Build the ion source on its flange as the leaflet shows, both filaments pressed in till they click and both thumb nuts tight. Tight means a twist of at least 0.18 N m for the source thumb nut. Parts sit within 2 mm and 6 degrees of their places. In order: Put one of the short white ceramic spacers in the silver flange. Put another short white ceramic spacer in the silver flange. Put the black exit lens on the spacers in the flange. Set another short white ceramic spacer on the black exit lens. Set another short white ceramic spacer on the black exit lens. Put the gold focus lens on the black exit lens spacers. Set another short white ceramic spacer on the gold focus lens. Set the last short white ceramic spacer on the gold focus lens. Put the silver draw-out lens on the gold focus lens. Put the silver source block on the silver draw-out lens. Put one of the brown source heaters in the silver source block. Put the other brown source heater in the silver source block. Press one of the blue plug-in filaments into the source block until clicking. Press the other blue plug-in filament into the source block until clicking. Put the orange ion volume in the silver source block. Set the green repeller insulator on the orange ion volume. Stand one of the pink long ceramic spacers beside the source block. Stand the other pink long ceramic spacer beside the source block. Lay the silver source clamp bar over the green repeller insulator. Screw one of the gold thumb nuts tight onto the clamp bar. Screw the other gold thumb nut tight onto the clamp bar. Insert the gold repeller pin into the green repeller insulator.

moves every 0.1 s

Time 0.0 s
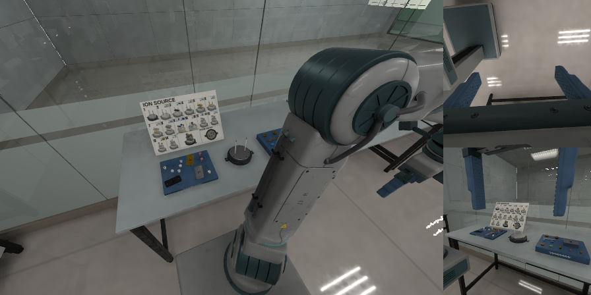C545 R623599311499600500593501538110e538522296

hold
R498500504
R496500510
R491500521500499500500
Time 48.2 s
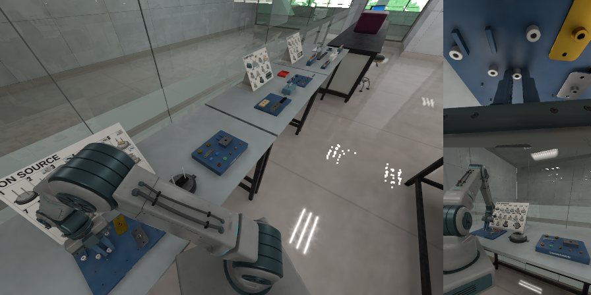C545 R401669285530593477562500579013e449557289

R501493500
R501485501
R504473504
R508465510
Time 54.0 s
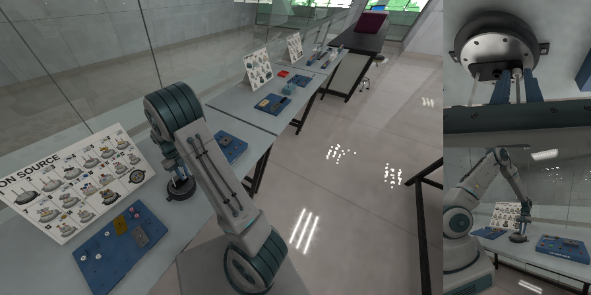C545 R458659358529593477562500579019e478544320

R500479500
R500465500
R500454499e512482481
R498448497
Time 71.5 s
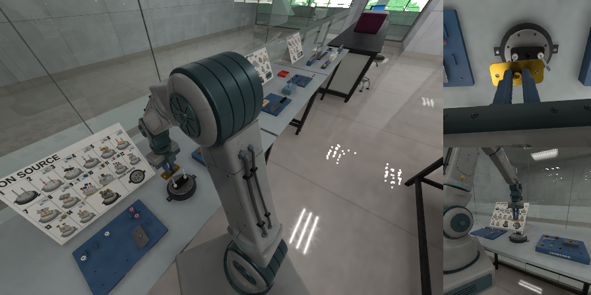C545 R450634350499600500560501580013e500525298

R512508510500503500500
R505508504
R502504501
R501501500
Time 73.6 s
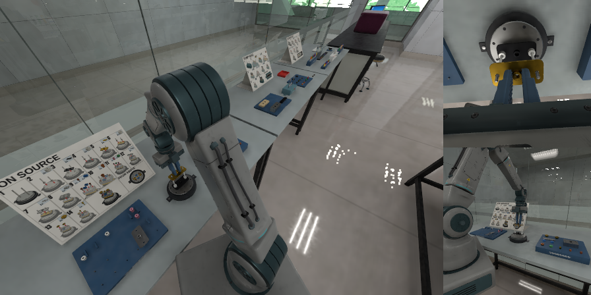C545 R453642353513599489562500579013e490531306

R500508500501500502500
R500517500504500504500
R500527500507500508500
R500533499508500511500
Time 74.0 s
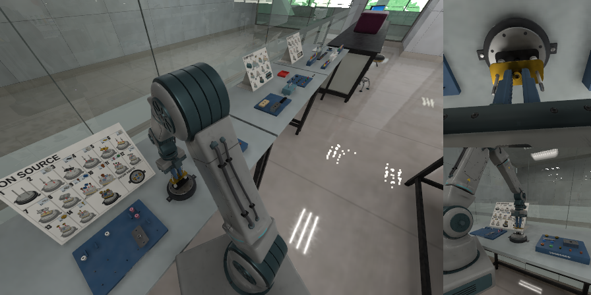C545 R453651353505600496562500579013e490531306

R501527499507500509500
R501517500504500505500
R500506500
R500502500
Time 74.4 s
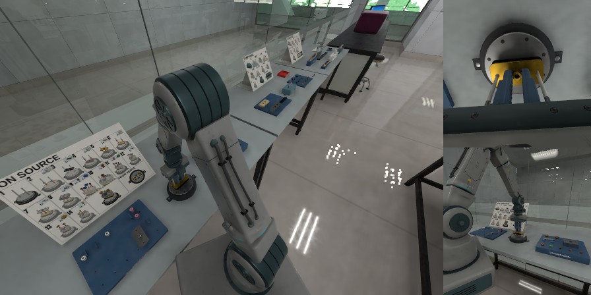C545 R453657353499600501562500579013e490531308

hold
hold
R500500500500500500515
R500500500500500500506
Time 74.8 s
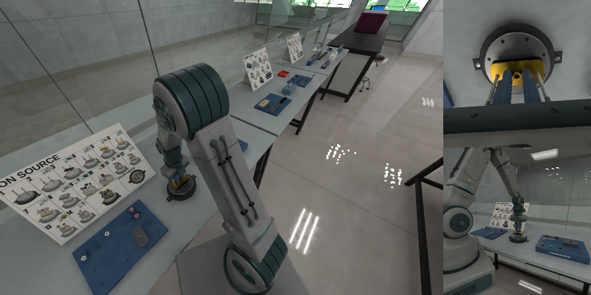C545 R453657353499600501562500579026e490531308

hold
hold
R500496500
R500490500
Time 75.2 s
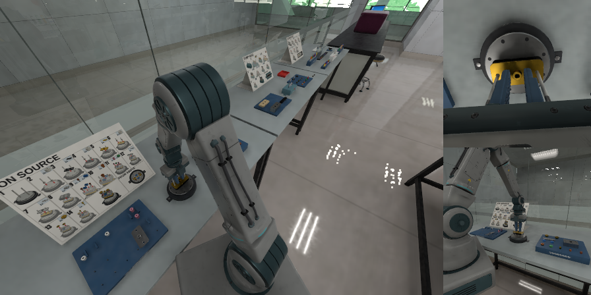C545 R453656353499600501562500579019e490531307

R500478500
R501464500
R498454497
R491451492
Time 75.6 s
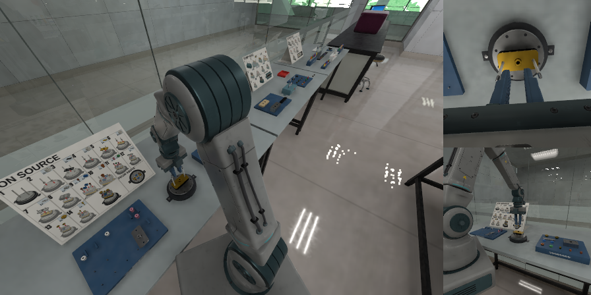C545 R453643352498600501562500579019e497527301

R479461484498500498500
R466480474497500496500
R456498467495500494507
R453507464495500494500
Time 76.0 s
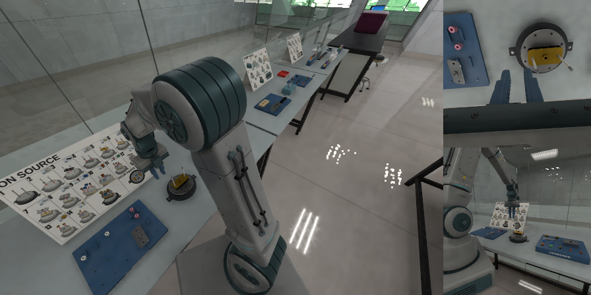C545 R440633343503600497562500579019e495526297

R454511466495500494500
R455514467494500494500
R454517467494500494500
R454518468495500494500e457525501
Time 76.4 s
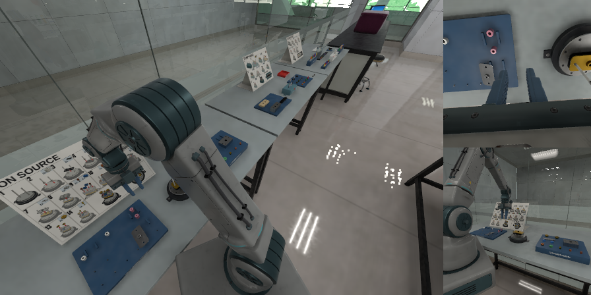C545 R419639326514598489562500579026e479533299

R455517467495500494500
R455517467494500494500
R455517468494500494500
R455517468495500494500
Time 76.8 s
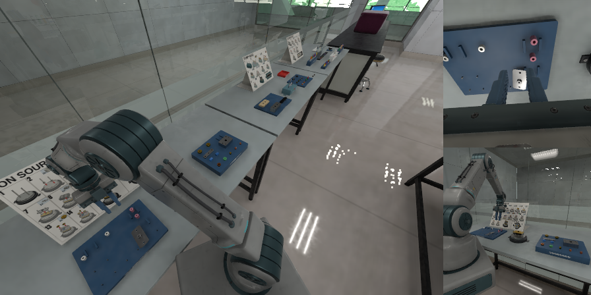C545 R400646313524595481562500579026e461546298

R460520469495500494500
R469524472496500496500
R482525479498500498500
R494520487499500499500
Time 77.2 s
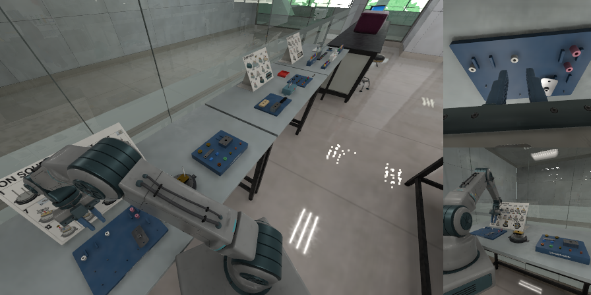C545 R389656302530593477562500579026e448561297

R501513495
R502506499
hold
hold
hold
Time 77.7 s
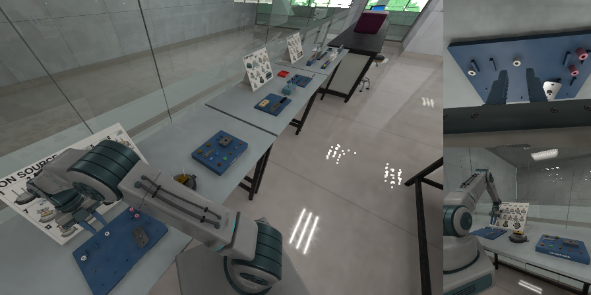C545 R389658301530593477562500579026e447562297

R501505499500500500496
R503511497
R505519495
R506522495
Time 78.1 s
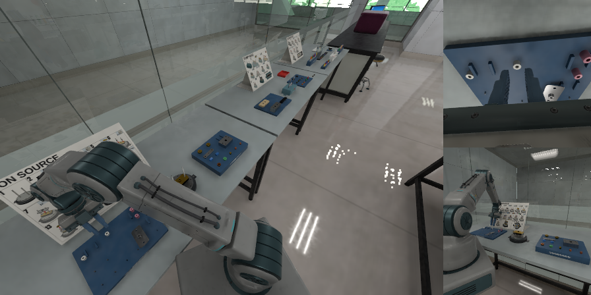C545 R390661300530593477562500579022e446563297

R506519495
R504512497
R502506498
hold
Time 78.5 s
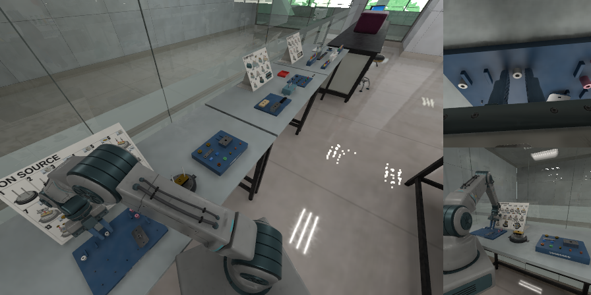C545 R392669299530593477562500579022e445565297

hold
R501500501500500500486
hold
hold
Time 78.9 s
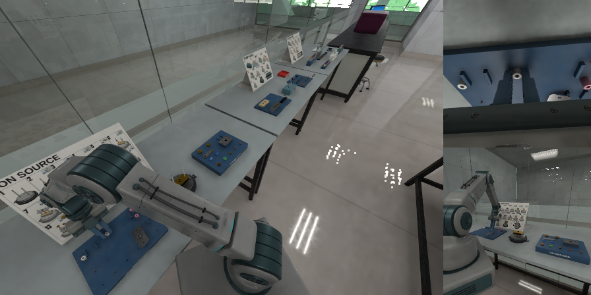C545 R392669299530593477562500579013e446565297

R500499500
R500499500500500501495
hold
R500500500500500500500
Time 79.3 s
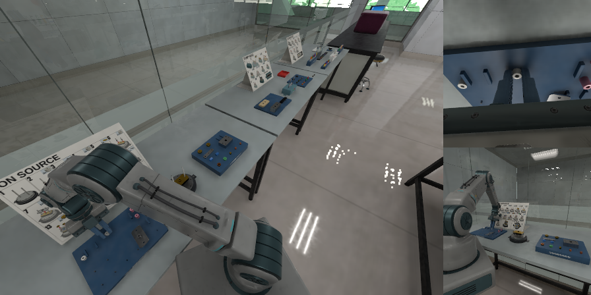C545 R392669299529593477562500579013e446564297

hold
hold
R500494500
R501486500
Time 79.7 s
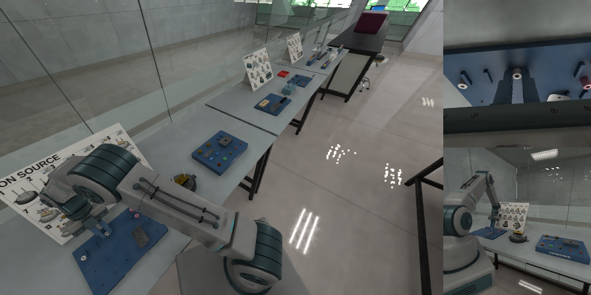C545 R392668299529593477562500579013e446564297

R504474503
R509465507
R520466517
R531472526
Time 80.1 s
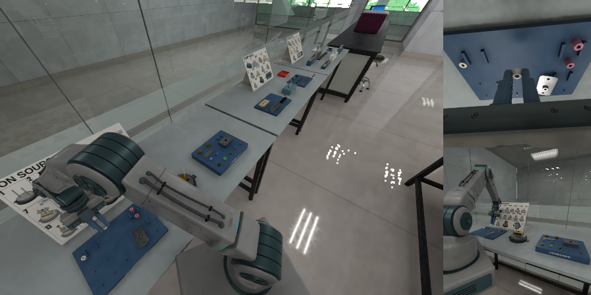C545 R396656302529593477562500579013e452556297

R538477533
R539480534
R539481534
R539481534e525481505
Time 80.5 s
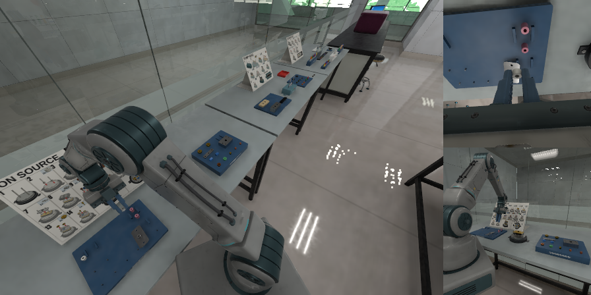C545 R410648314529593477562501579013e464545302

R540481534
R540482533
R539482534
R539482534
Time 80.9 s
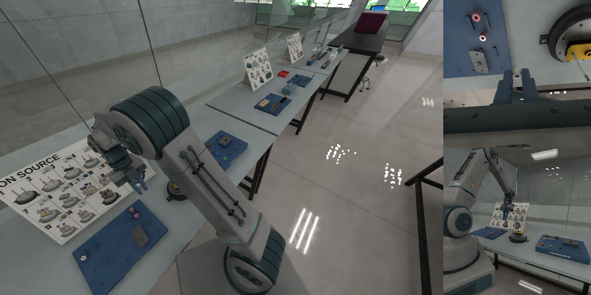C545 R428639330529593477562501579013e475538304

R540485534
R540488535
R541493537
R540496537
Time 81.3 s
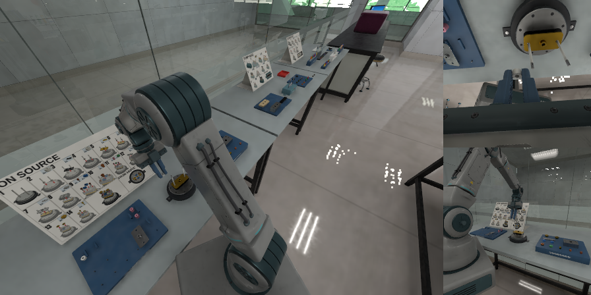C545 R445634346529593476562501579013e483534308

R537499534
R532501529
R521505519
R510508510501499499500
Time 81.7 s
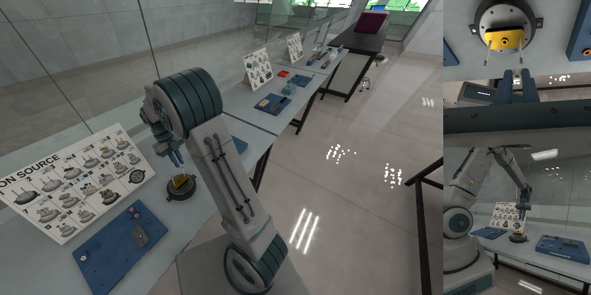C545 R458634357528593476562501579013e487534312

R503507504
R500504501
hold
hold
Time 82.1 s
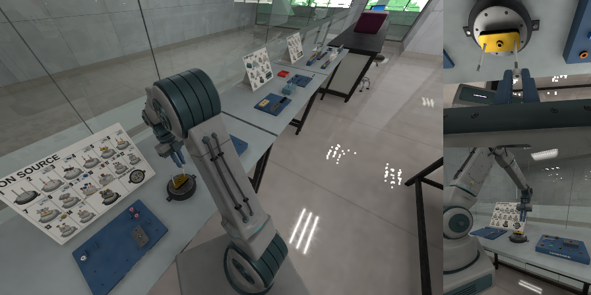C545 R458636359530593477561500579013e487535313

hold
R500501500
R501503499
R501504499
R500505500
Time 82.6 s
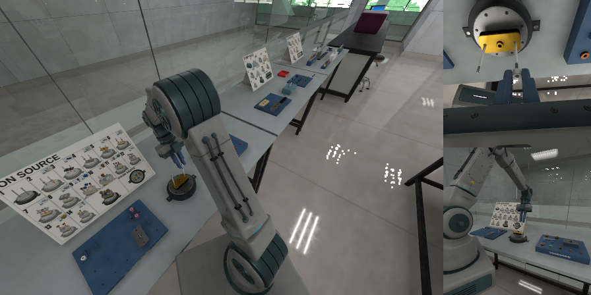C545 R459637358530593477561500579013e487535313

R500506500499501501500
R500506501497501503500
R501505501495500504500
R501504501496500503500
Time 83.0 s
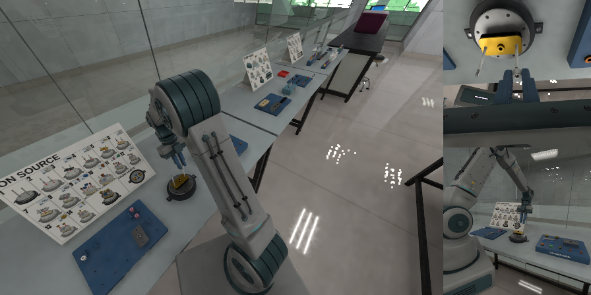C545 R459640359526593473562505579013e487536316

R501505501498500502500
R500505501
R500505500
R500503500500500500500
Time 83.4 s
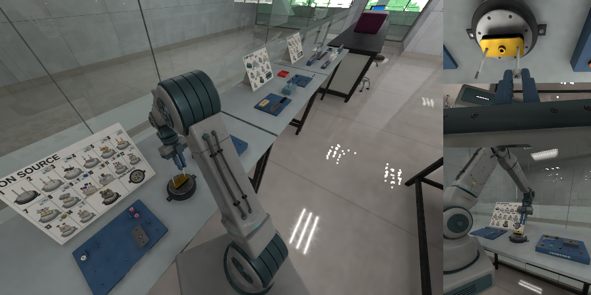C545 R459642358525593471562508578013e487537317

hold
hold
R500507500501500499500
R500516500502500498500
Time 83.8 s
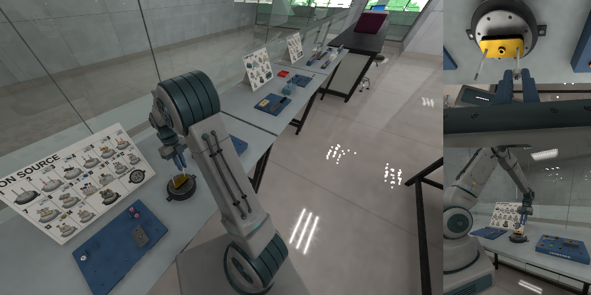C545 R458643358525593472562507578013e486537317

R500527500503500497500
R500532500504500497500
R500526500504500498500
R500516500
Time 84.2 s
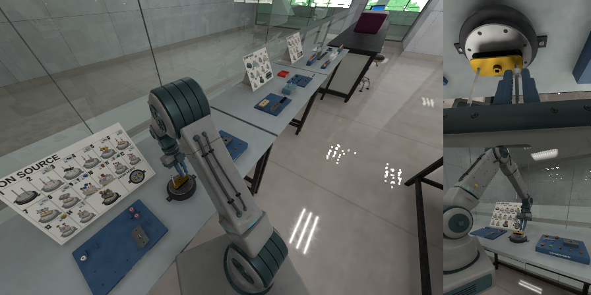C545 R459654358529593476562501579013e481541319

R500507500501499499500
hold
R499500500500500500500
hold
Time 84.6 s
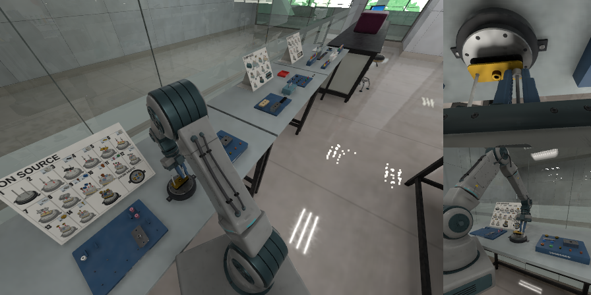C545 R459656358530593477561500579013e480542320

R500500500500500500515
R500500500500500500506
R500499499
R500493499
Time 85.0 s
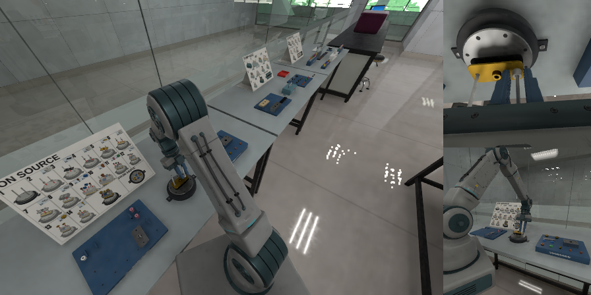C545 R458656358529593477562500579019e480542320

R500484500
R501469501
R500457499
R493452492500501500500
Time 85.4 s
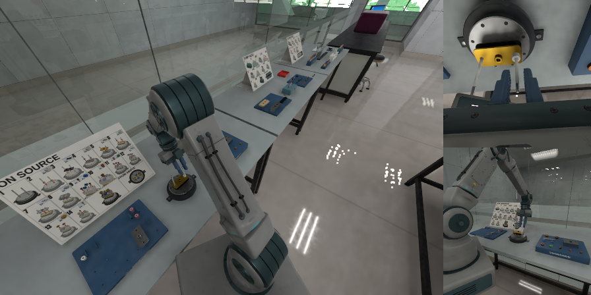C545 R458644358529593477562500579019e484537315

R484456483500503500500
R472473473500509500500e498492481
R464490464499514500507
R460501461499518500500
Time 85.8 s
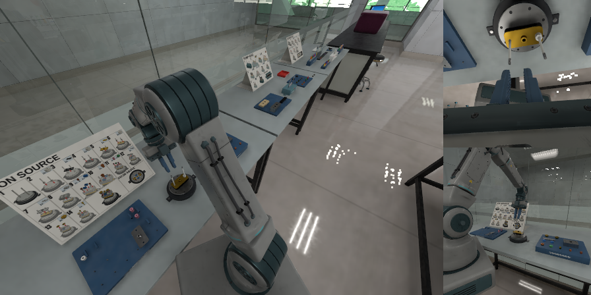C545 R448632348526593474570500571026e485533308

R460504461499519500500
R461506462500520500500
R460509462500520500500
R460512462499520501500
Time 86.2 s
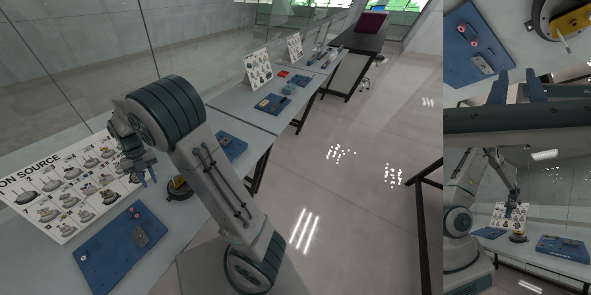C545 R431635331518593468588500548026e480535304

R461513463499519501500
R462513464500519500500
R461513464500520501500
R460514463500520501500
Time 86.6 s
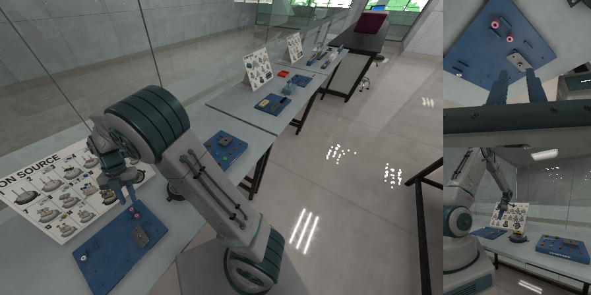C545 R415640316508593464598500522026e473537300

R461513463500520501500
R461513463500520501500
R461513464500520501500
R461513464499519501500e482510482
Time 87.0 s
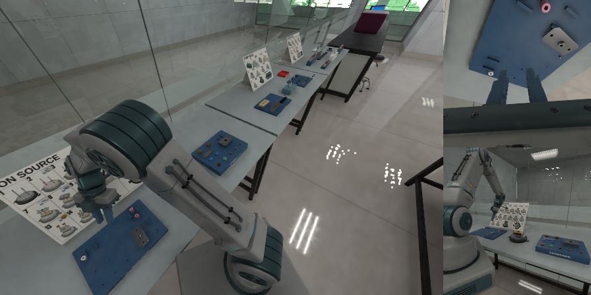C545 R398646300497593463600500493026e466541294

R461514464499519501500
R465518466500515501500
R472522471500511501500
R483521480500506501500
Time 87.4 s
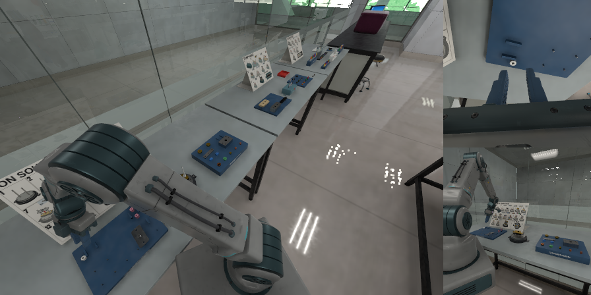C545 R384653285489593464596500471026e458546287

R492516489
R498509496
R500503499500500500500
hold
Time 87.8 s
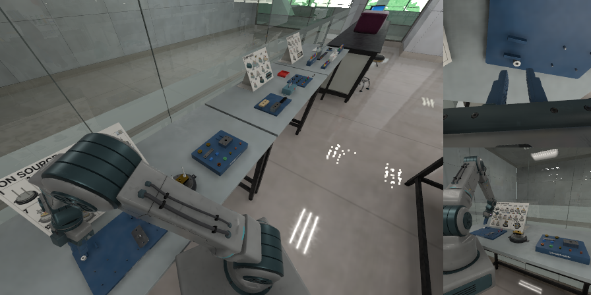C545 R382658282488593464595500469026e456549286

hold
hold
hold
R499505498500500500496
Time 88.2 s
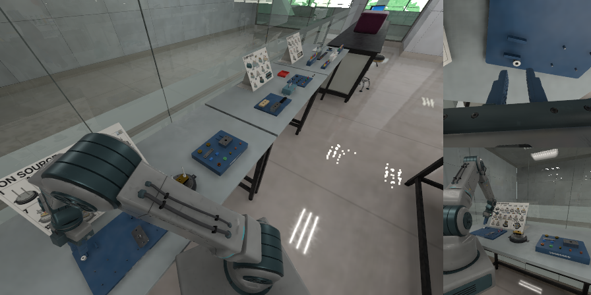C545 R382658282488593464595500469026e456549286

R499512496
R497519493
R497522492
R498520493
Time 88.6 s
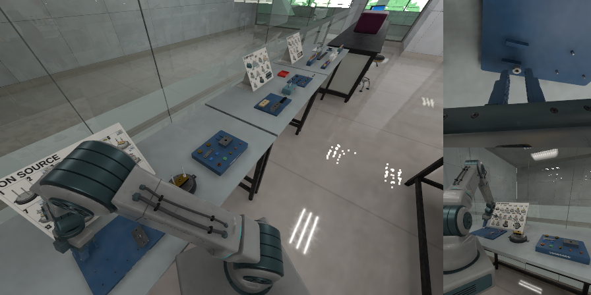C545 R381666280488593464595500469022e452552286

R498513495
R499506498
hold
hold
R501500500500500500487
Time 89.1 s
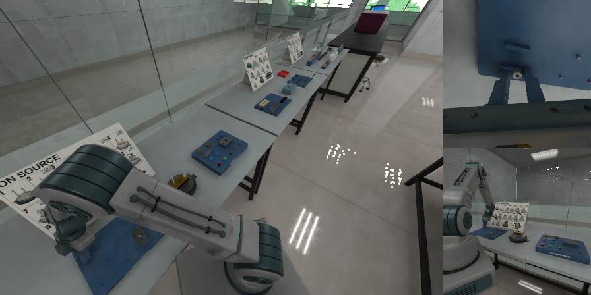C545 R381669279488593464595500469022e451554286

hold
R500499500
hold
hold
R500500500500500500495
R500500500500500500504
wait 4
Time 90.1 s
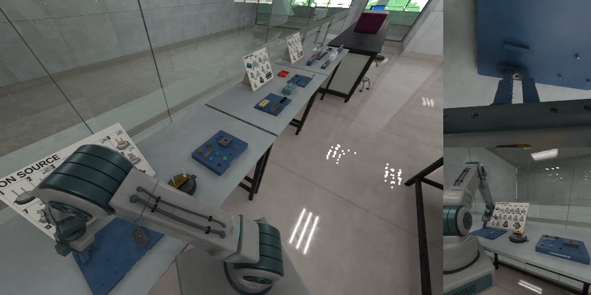C545 R381669279489593464595500469012e451554286

R499493500
R500484501
R505472505500498500500
R512464511500495500500
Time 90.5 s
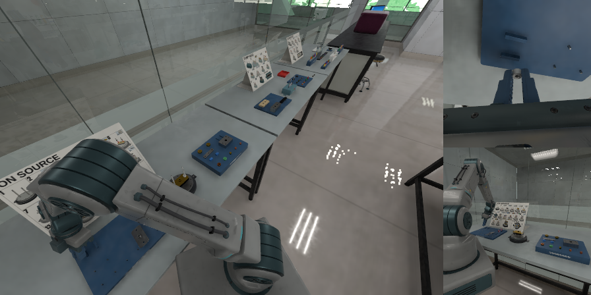C545 R382660280489593464596500471012e454551285

R521468522500489500500
R530478530500484500500
R534485534500482499500
R535486534500481499500
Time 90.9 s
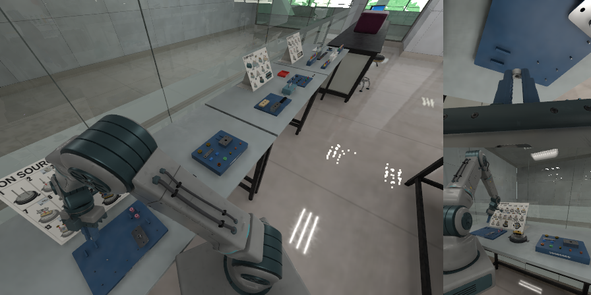C545 R394651292497593463600500493012e462544291

R534487534500481499500
R534488534500480499500
R534488534500480499500
R534487534500481500500
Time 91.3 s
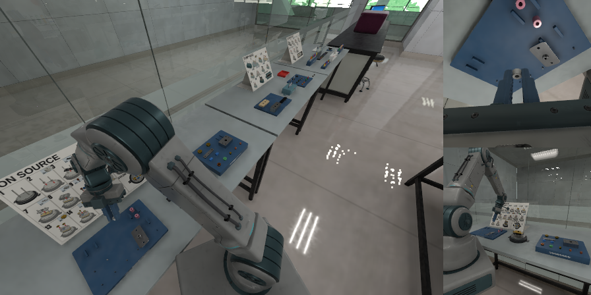C545 R408645307508593463598500521012e468541297

R534487534501481500500
R534487534501481499500
R534487534500481499500
R534488535500481499500e511494506
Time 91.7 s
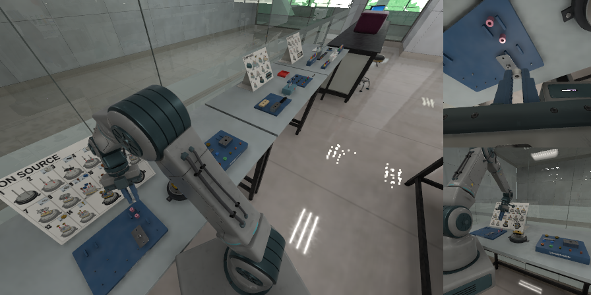C545 R422640321517593467588501547012e474538302

R534488535500481500500
R534487533500481500500
R535488534501481499500
R535489534501481499500
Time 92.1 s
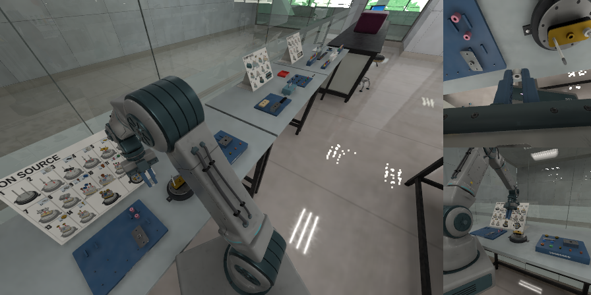C545 R437635336526593473572500570012e480535305

R536492531500485499500
R535497528500489499500
R525504519
R513509510501498500500
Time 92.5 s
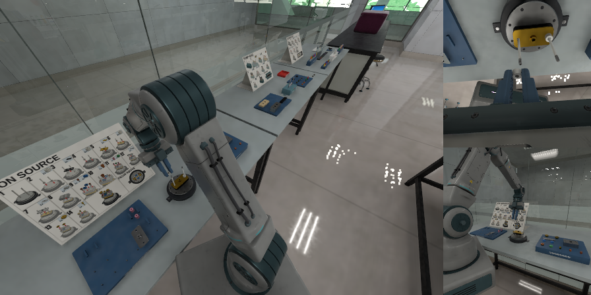C545 R449635346529593476562500579012e484534307

R505508503
R501503501500500500500
R500501500
hold
